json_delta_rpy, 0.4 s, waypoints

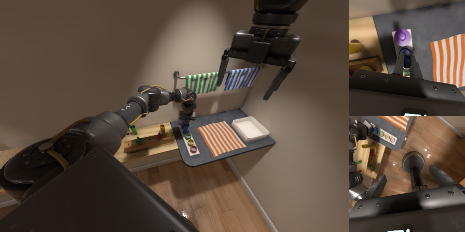R 454 56 618, 0 0 -100, 0 -100 0, 110. L 676 317 130, 23 12 -97, 47 -88 0, 15. Base. Head 35 44. Camera 118 47 779, 60 41 -69, 57 -82 0

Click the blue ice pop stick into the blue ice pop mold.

{"right": {"position": {"x": -0.3, "y": 0.0, "z": 0.0}}, "left": {"position": {"x": 0.2, "y": 0.1, "z": -5.7}, "grip": 0.00}}
